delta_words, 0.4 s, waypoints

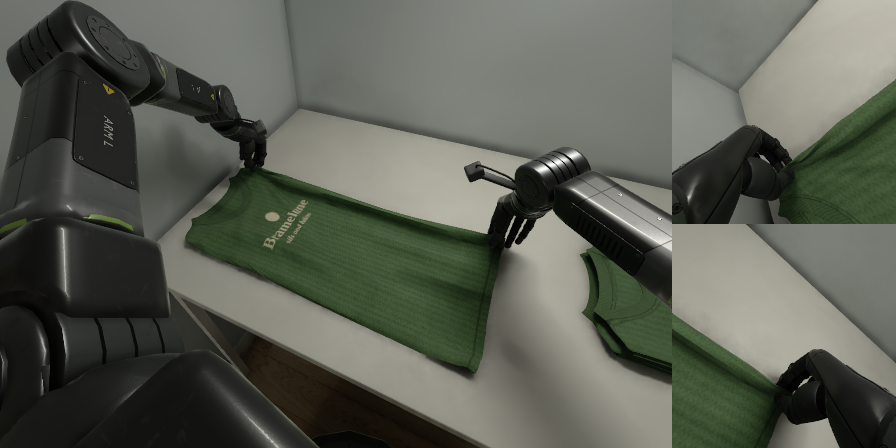R 311 519 406, -11 97 -22, 42 25 87, 1, tips 16 42 123, 21 58 126, 4 57 125, -13 51 122, -28 54 109. L -237 519 671, -17 98 -12, -42 -18 -89, 0, tips 17 -42 123, 22 -59 125, 4 -56 125, -13 -51 122, -28 -53 110. Base. Head 37 46. Camera 562, -2 75 66, 100 3 0

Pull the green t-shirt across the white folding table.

R right 5 down 10 away 13 tipaway 0 close 1t502521490i499485494m500494497r500501500l500501500 L right 7 down 10 away 16 tipright 1 close 1t501481491i499512495m501507497r500499500l500499500 B500500500
